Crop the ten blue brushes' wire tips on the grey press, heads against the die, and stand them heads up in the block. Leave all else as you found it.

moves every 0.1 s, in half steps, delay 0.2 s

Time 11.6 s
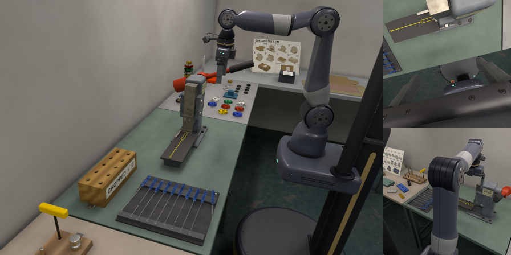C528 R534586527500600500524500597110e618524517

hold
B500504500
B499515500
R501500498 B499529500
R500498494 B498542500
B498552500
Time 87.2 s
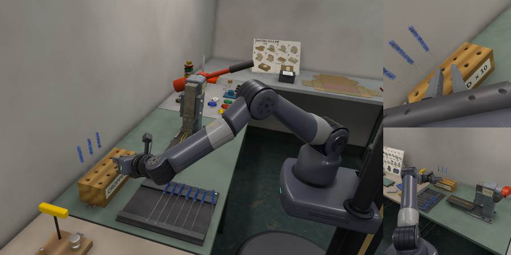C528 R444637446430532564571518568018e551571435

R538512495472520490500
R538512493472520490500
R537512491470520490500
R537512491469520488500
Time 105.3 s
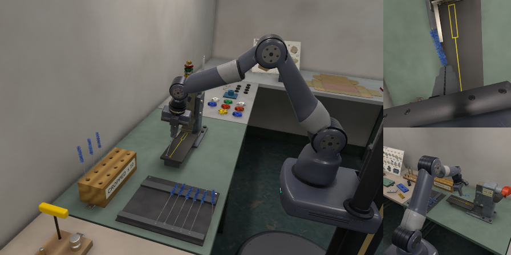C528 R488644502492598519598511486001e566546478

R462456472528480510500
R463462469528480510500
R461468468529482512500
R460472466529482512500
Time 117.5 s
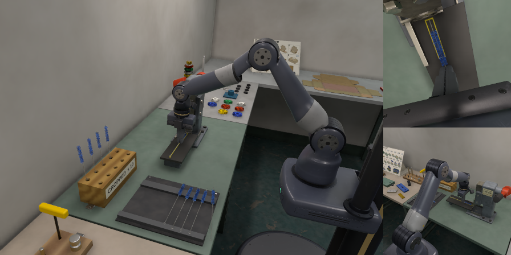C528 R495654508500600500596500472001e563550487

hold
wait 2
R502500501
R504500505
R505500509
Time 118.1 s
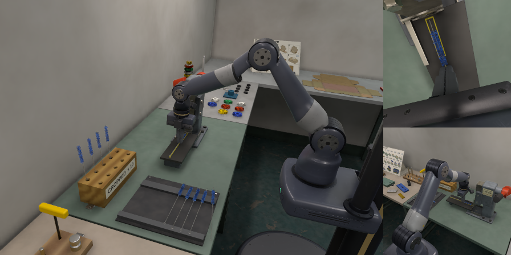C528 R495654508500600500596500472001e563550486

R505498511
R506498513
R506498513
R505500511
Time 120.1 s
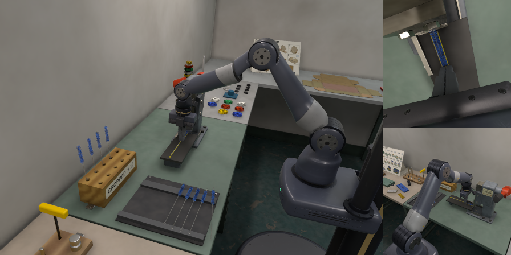C528 R497654513500600500596500472001e564551489

R502492499
R504478499
R510462499
R532446494
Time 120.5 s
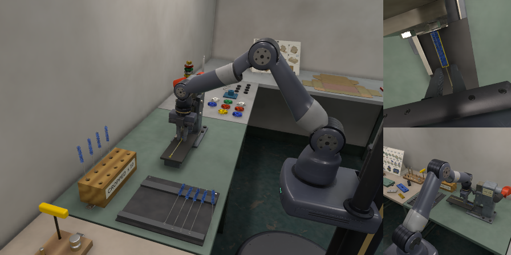C528 R497654513500600500596500473018e564550489

R555438487
R570432483
R579430484
R581428490
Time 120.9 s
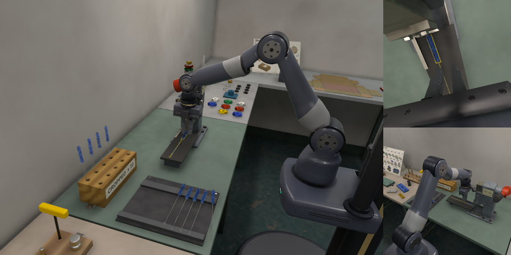C528 R501645512500600500596500473018e572543486

R580424496
R576424510
R571424527
R563424541
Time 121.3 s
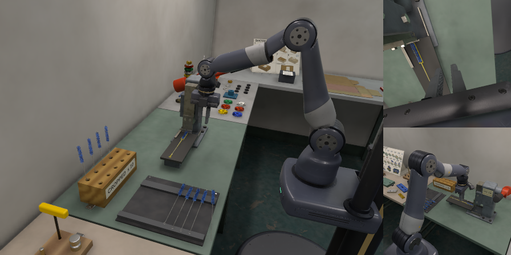C528 R518629510499600501596501473018e590531481

R554424555
R548426567
R541430573
R540432576
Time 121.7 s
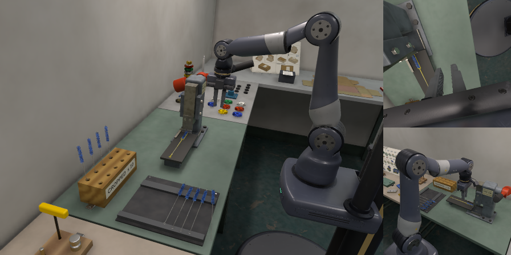C528 R535610518499600500596501473018e604526478

R538434578
R538432578
R538432576
R540432576
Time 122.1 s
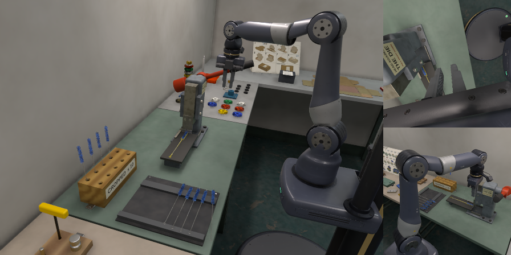C528 R542597533500600500596500473018e607525481

R540434578
R538442576
R537454574
R531482555
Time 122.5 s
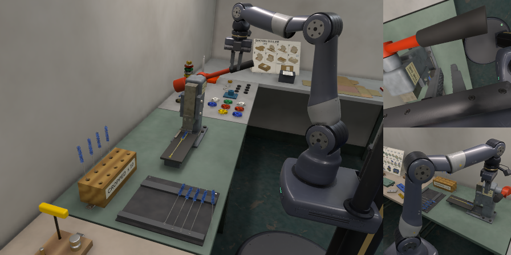C528 R552580552500600500596500473018e606527488

R527510534
R526538511
R528558496
R531584493
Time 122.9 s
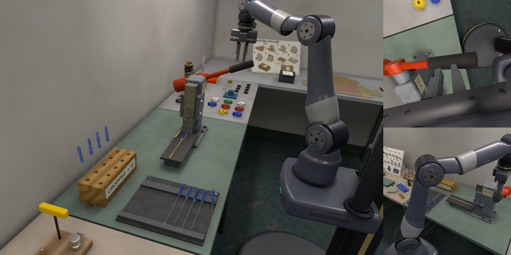C528 R559575564500600500596500473018e605530496

R529598493
R522598495
R514592498
R506584500
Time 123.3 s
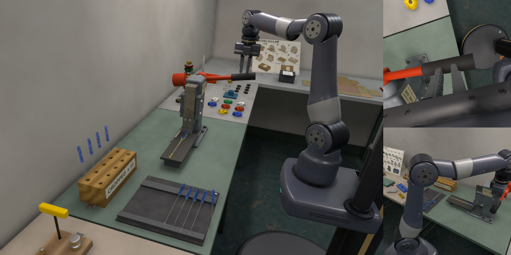C528 R564588563500600500596500473017e609528492

R501578502
R497576503
R495580504
R495568504
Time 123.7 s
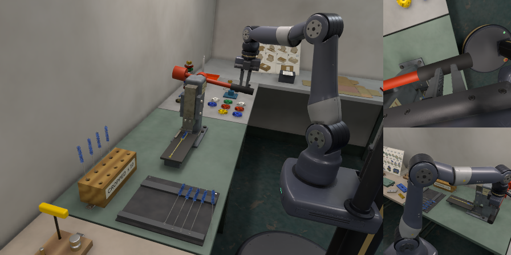C528 R566605563498600501596502473017e609528493

R495554504
R499528502
hold
hold
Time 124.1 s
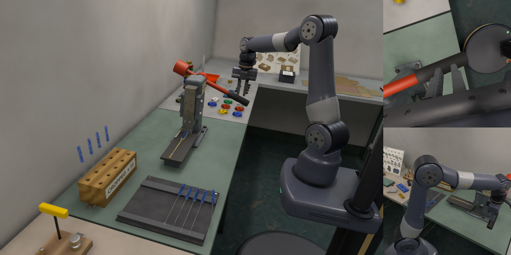C528 R564616563499600500596501473018e607530496

R506496500
R510472499
R513440500
R509414501
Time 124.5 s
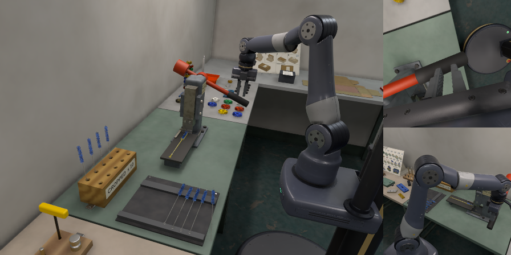C528 R564616563499600500596501473018e607529496

R499402504
R490400507
R478402509
R470406511
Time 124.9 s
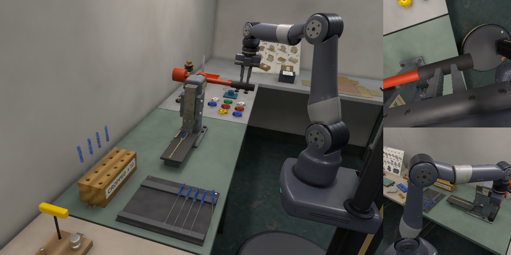C528 R565597563499600500596501473018e610528492

R467426510
R471452502
R470480478
R468504449
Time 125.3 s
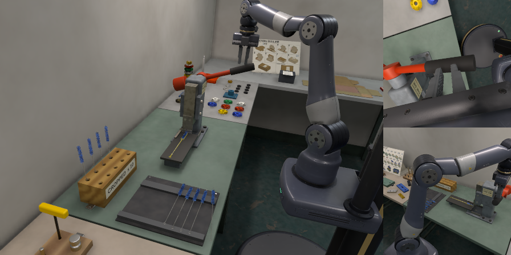C528 R560577564500600500596500472018e606530495

R466530431
R464552423
R462564422
R465566425
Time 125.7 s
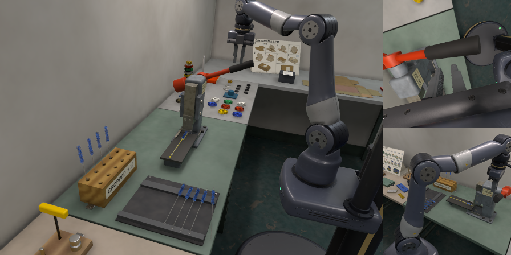C528 R553578555500600500596500472018e606528490

R465566425
R463564426
R463564426
R462566424
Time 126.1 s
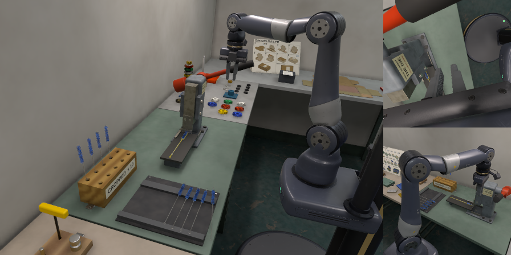C528 R545592538500600501596500473018e607526482

R463566426
R460568431
R452572439
R445572450
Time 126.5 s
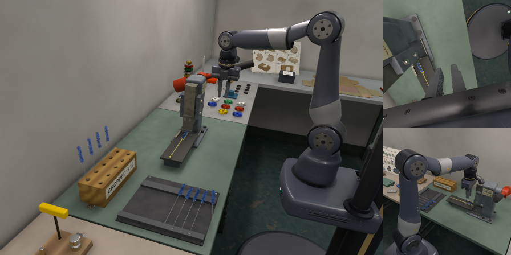C528 R538605524500600501596500473018e605526479

R435574465
R429574480
R424572496
R421566509
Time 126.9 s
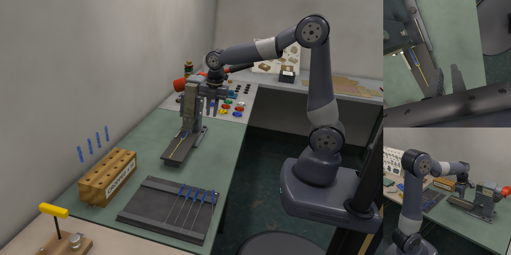C528 R524623511500600501596500473018e594529480

R421566516
R424566517
R440564514
R461558510501502502500
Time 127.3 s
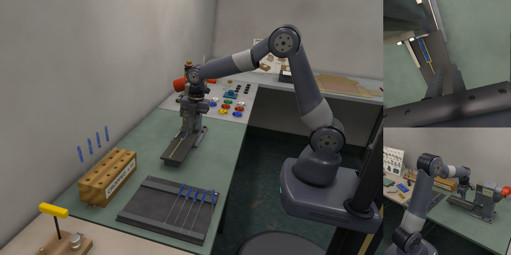C528 R507639511501600500596500473018e575540485

R483546505
R497532503
R502516501
hold
